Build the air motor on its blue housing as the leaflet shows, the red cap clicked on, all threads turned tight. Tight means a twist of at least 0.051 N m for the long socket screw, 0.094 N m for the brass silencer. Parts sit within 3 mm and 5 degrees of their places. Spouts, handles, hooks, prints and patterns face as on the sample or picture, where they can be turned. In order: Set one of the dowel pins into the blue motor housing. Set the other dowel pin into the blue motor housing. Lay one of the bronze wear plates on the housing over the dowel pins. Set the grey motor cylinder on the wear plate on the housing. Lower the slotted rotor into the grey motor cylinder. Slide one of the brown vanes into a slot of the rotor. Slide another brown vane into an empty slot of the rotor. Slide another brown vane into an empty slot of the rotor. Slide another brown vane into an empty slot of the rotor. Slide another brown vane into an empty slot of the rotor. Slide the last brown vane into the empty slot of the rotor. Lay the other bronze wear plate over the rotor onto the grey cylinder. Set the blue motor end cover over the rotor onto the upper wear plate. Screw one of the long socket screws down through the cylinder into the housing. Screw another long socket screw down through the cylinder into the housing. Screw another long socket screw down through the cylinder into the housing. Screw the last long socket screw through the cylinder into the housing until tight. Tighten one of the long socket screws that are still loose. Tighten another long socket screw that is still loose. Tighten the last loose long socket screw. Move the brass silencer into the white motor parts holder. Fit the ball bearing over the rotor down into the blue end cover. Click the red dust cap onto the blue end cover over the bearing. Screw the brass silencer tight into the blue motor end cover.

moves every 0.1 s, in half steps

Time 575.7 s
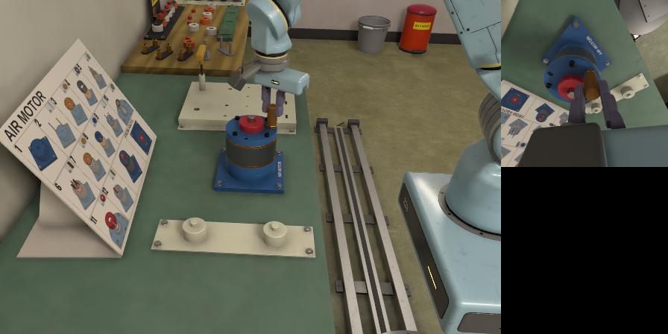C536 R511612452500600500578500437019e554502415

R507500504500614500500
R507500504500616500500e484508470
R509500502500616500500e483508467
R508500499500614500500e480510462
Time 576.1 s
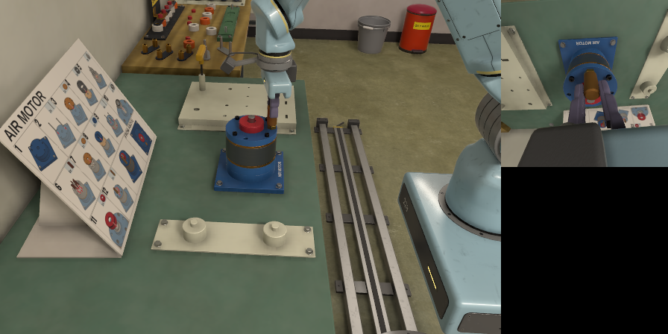C536 R513612453500600500502500400019e550503408

R508500497500616500500
R507500495500614500500
R505500494500600500500
R504500495500580500500
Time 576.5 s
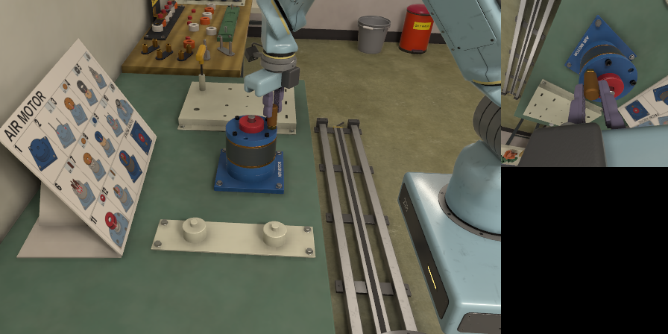C536 R515612452500600500426500433019e544507398

R501500496500548500510
R500500497500520500507
hold
hold
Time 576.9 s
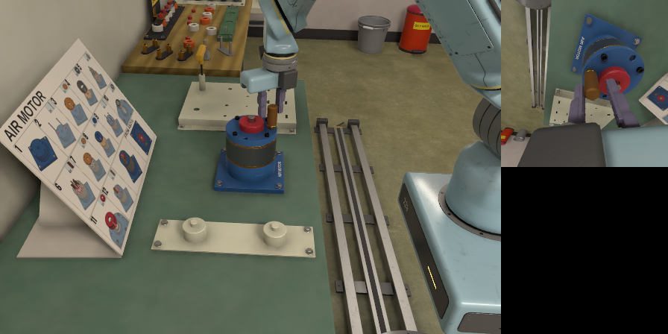C536 R515612452499600500413500451029e542509395

R498500499500498500500
hold
hold
hold
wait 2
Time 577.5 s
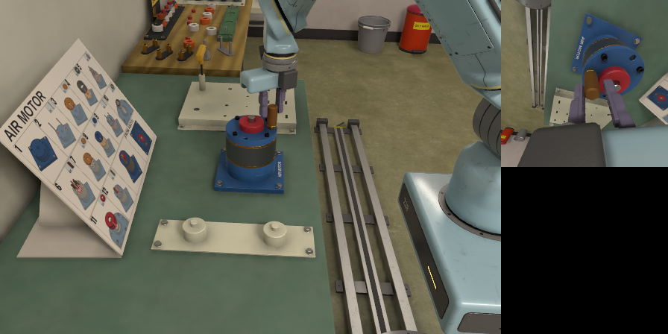C536 R515612452499600500413500451026e542509395

R500502503500474500500e513490519
R500502506500444500500
R498500509500414500500
R492500509500394500500
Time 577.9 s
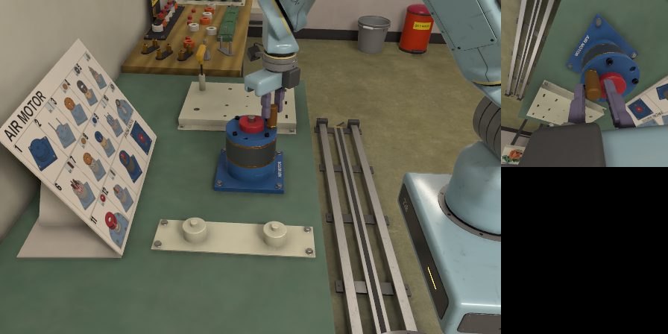C536 R515612453499600500437500422026e546506401

R489500506500386500500
R487500502498384499500
R487500500500384500500
R489500498500386500500
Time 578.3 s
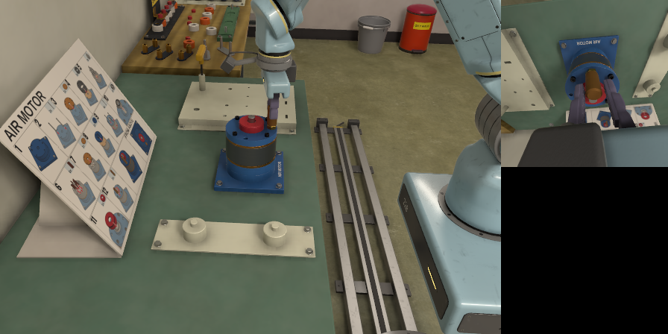C536 R512612454499600500520500402026e550503410

R488500495500386500500
R488500492500386500500
R492500491500386500500
R495500488501386498500
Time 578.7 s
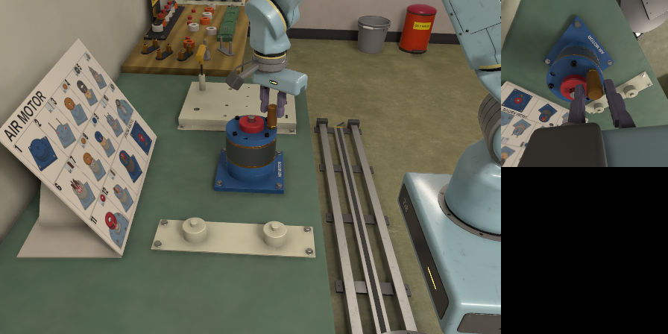C536 R510612452499600500589501454026e554502416

R498500487501386498500e521494531
R500500487500384500500
R505500488498386499500
R505500485498384499500
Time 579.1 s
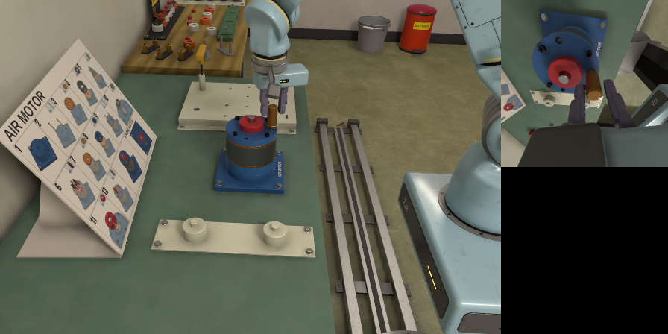C536 R510612449500600500592500538026e559500423

R506500490500384500500
R511500494500384500500
R512500495500386500500
R512500495500384500500
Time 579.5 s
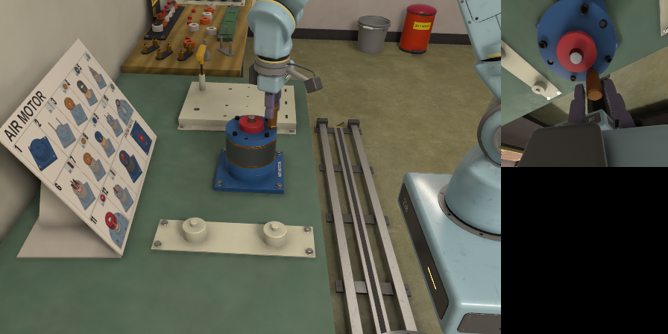C536 R512612447500600500528500596026e564500429

R514500499500386500500
R513500503500384500500
R512500505500384500500
R510500506500386500500
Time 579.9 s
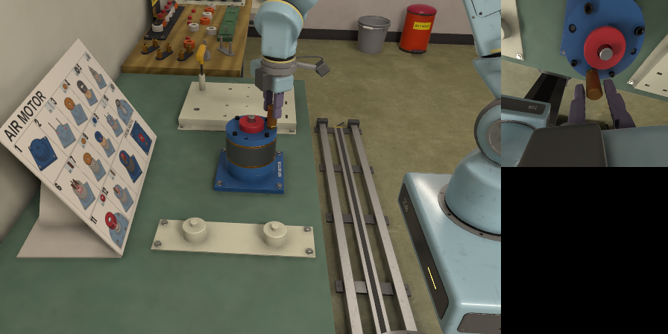C536 R515612448500600500444500583026e568500435

R508500509500386500500
R506500511500388500500e523510544
R502500513500390500500
R501500514498390499500
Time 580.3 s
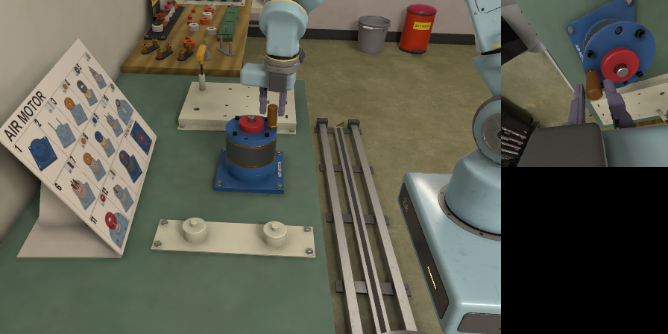C536 R516611450499600500401499512026e573502444

R500500513498388499500
R497500513500392500500
R494500510500392500500
R491500508500396500500
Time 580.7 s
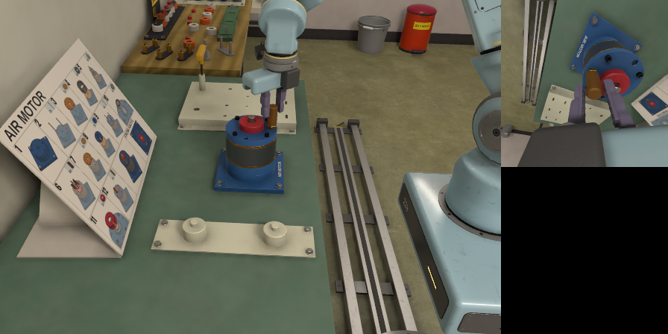C536 R515611453500600500426500433026e576505452

R492502503500408500500
R493502499498426499500
R493500496498452499474
R496500499500478500500
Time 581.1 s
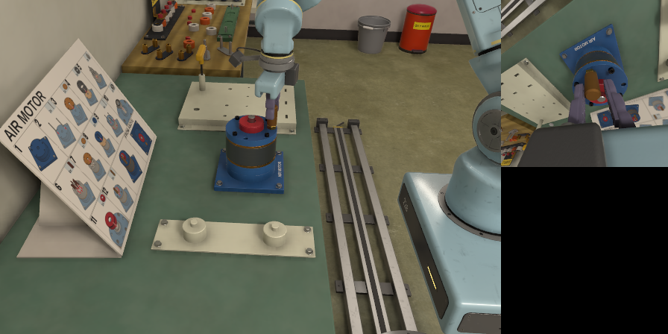C536 R514612453500600500473500404026e577509457

hold
hold
hold
hold
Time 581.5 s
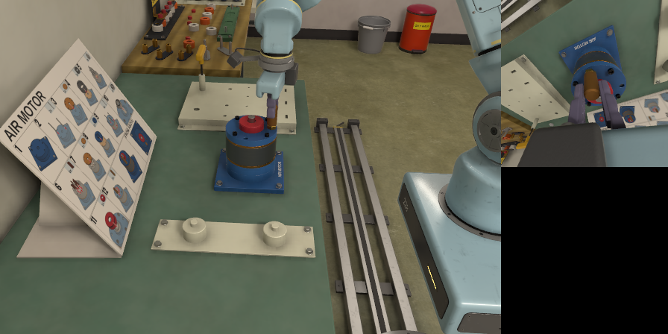C536 R514611453500600500475500403019e577509457

hold
hold
R501500498500526500500
R503500497500552500500
R504500495500576500500
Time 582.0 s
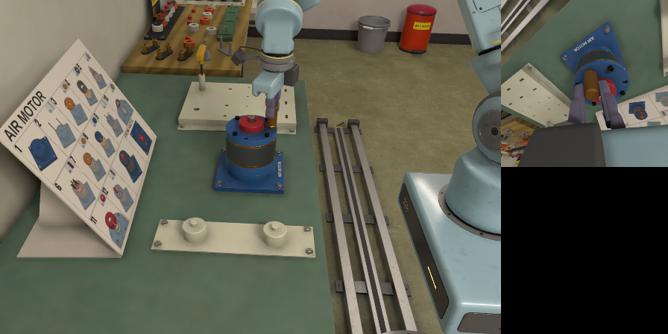C536 R514612453500600500457500410019e577508455

R505500494500596500500
R505500491500606500500
R505500491500608500500
R502500491500610500500e488486468
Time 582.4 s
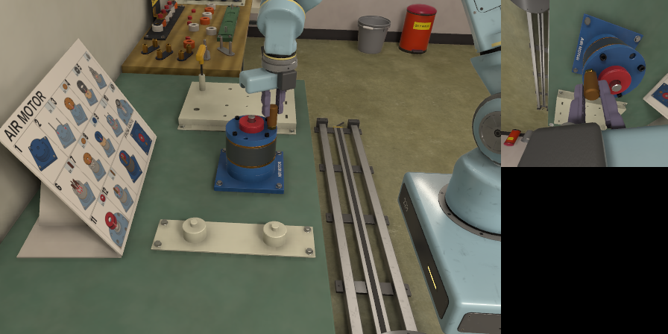C536 R515612451500600500406500466019e574504448

R501500490500610500500e488488468
R498500490502610501500e483488464
R495500490500608500500
R494500492500612500500
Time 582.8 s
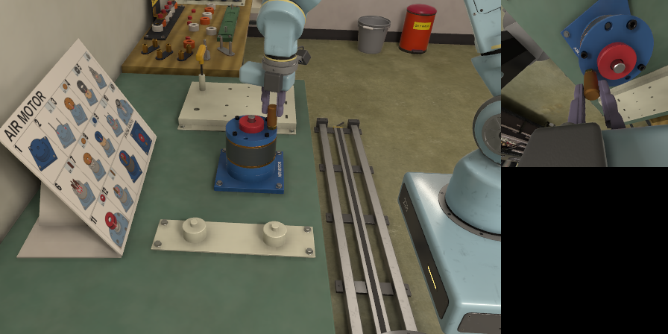C536 R515612449500600500412500548019e571501441

R494500492500614500500
R491500495500614500500
R490500496500614500500
R489500498500614500500
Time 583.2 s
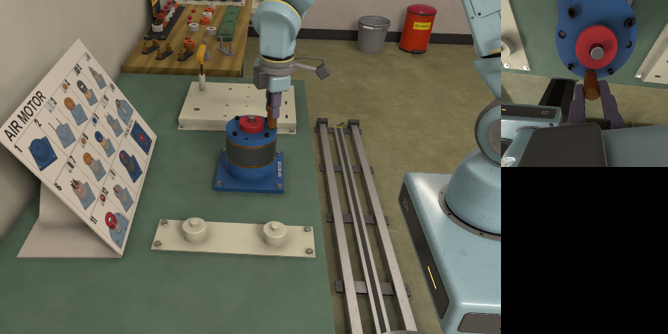C536 R514612448499600500480500598019e566500433

R490500499500616500500
R490500502500618500500
R490500505500616500500
R492500506500614500500
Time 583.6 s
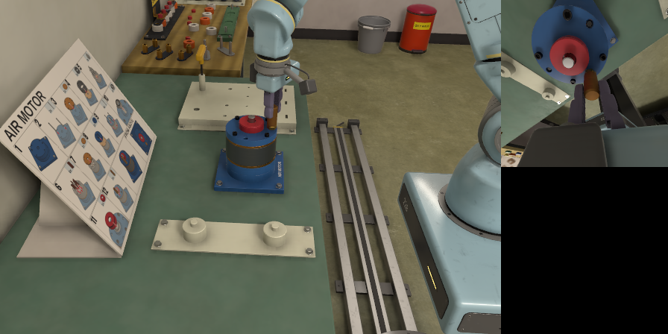C536 R512612449499600500564501577019e561500426

R493500508500614500500
R495500509500616500500
R498500509500614500500
R501500508500614500500e484504476
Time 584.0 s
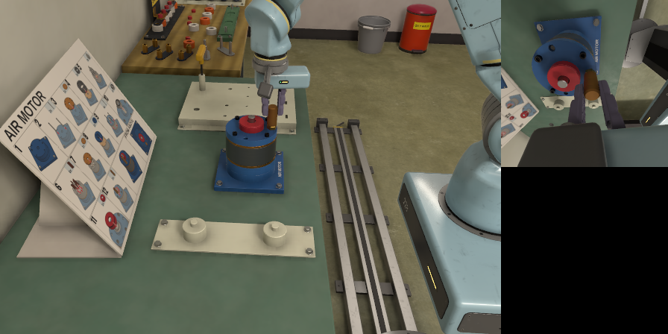C536 R511612451499600500600501499019e557501420

R501500508500614500500
R503500508500616500500
R506500508500616500500
R509500505500618500500
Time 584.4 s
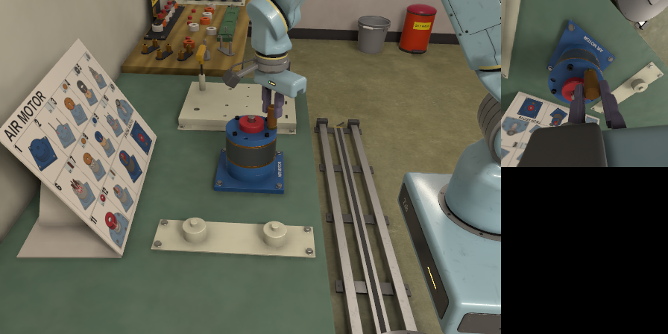C536 R511612452500600500563500423020e553502413

R510500504500616500500
R510500501500616500500e482508469
R511500499500618500500
R511500496500616500500
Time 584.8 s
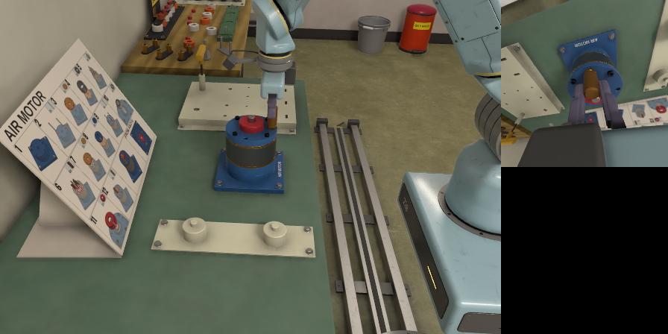C536 R513612453500600500481500402020e548504406

R509502492500618500500
R507502492500602500500
R504502493500578500500
R502502494500550500510
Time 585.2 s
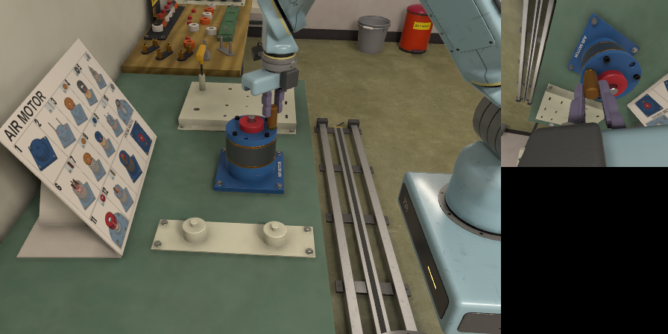C536 R515612452499600500419500442019e543508397

R501502496500524500507
hold
hold
hold
hold
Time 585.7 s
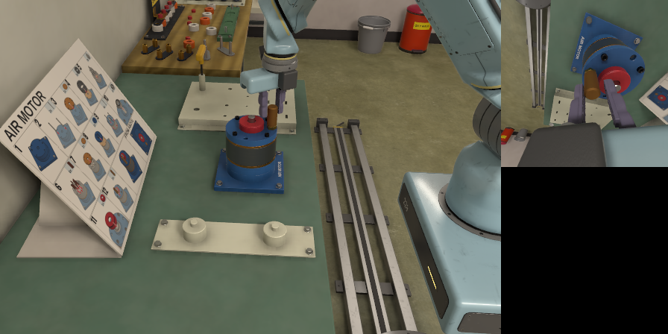C536 R515612452499600500412500452027e543508396

R501500498
R503496500500496500500
R503490503500488500500
R502484504500476500500
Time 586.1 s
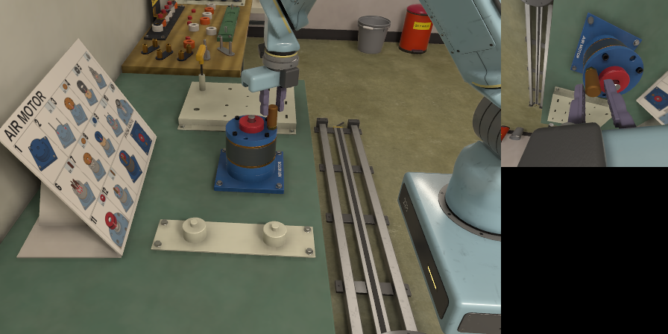C536 R516610452499600500416500446027e544507396

R495468509500462500500
R487452515500456500540e531476522
R475442526498462499540e526482522
R468438531498472499540e514490520
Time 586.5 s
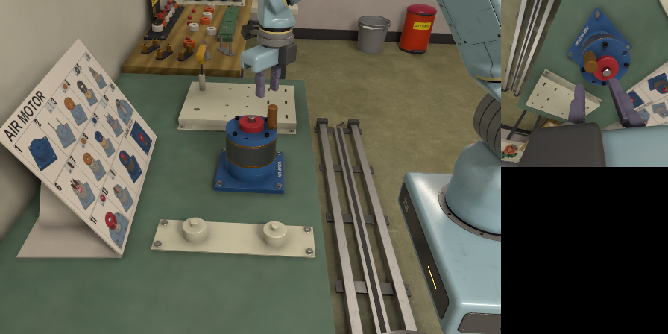C536 R512599457499600500435500424039e549503400

R471448528500482500539
R480462523500488500500
R488478514500492500500
R491486508
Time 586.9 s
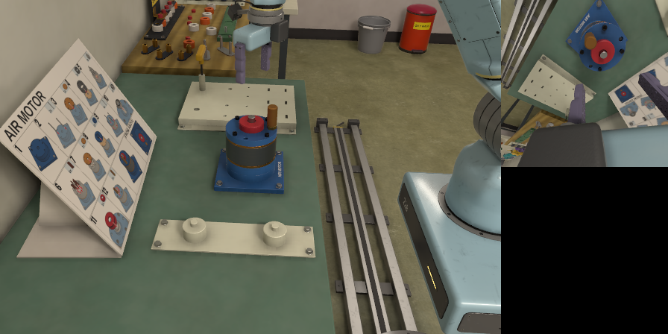C536 R508592461499600500442499419072e551502403

R497492503500498500500
hold
R500502500
hold
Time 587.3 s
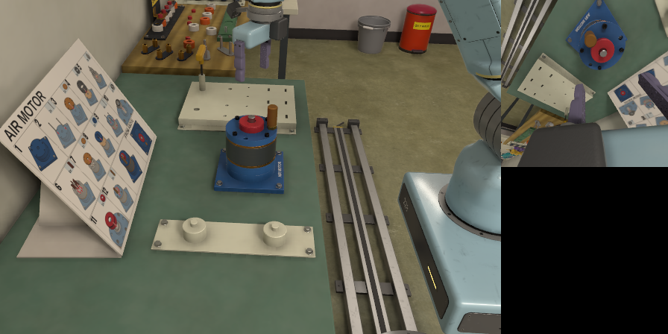C536 R507591461499600500442499418072e551502403

hold
hold
hold
hold
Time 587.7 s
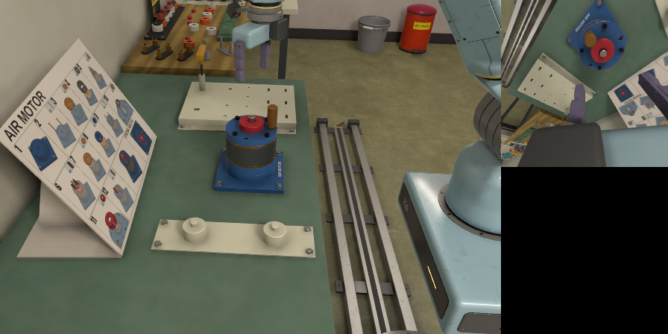C536 R507591461499600500442499418072e550502403

hold
hold
hold
